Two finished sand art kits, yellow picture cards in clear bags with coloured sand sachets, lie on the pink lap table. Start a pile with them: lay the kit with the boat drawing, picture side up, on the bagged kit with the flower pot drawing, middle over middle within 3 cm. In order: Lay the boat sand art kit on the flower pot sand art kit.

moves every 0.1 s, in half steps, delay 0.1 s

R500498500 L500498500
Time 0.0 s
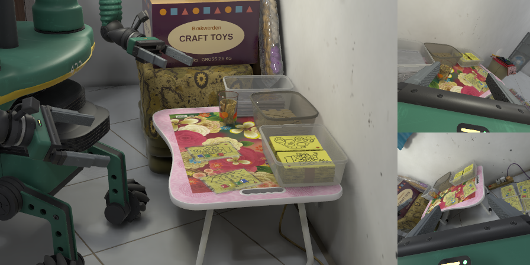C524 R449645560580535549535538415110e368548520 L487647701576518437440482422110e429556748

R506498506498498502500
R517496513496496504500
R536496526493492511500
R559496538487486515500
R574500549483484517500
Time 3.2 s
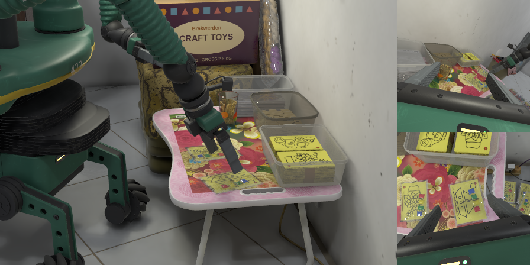C524 R517676601539590519543500410110e445554567 L487647701576518437440482422110e429556748

R512506499
R520518499
R522532499
R522540499
R514534501
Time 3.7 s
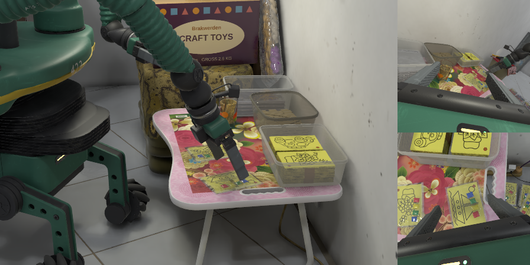C524 R520680601539590519543500410110e447560565 L487647701576518437440482422110e429556748

R504522500
R500510500
R500504500
R500502500
R500502500
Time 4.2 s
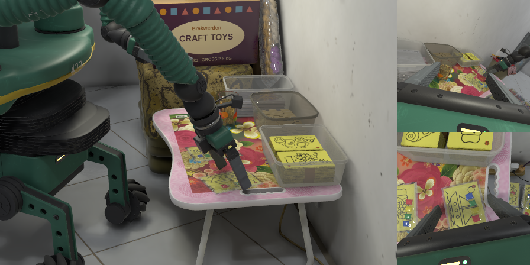C524 R522687601539590519543500410110e450565566 L487647701576518437440482422110e429556748

R500502500
R498502500
R498504498
R498504498
hold
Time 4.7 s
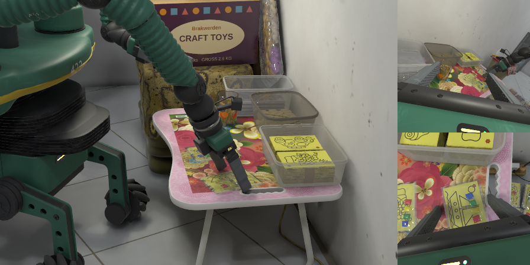C524 R522688602539590519543500410110e450566567 L487647701576518437440482422110e429556748

hold
R500502498498500500480
hold
hold
hold
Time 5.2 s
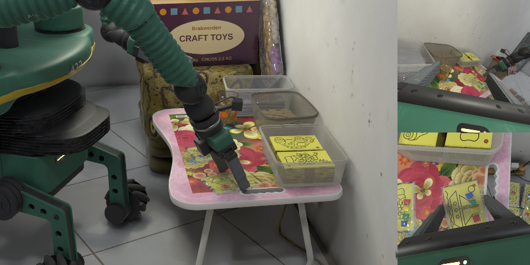C524 R522688601539590519543500410093e450567566 L487647701576518437440482422110e429556748

hold
R498504500500500500496
hold
hold
hold
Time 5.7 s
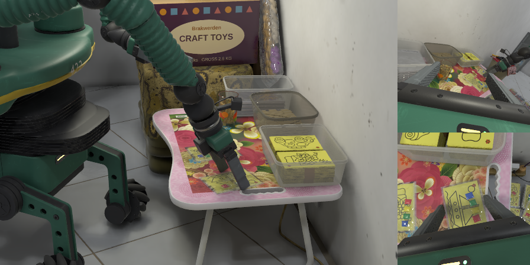C524 R522688601539590519543500410093e450566567 L487647701576518437440482422110e429556748

hold
Re501512490
Re499516478
Re498522470
R498496502e496514476
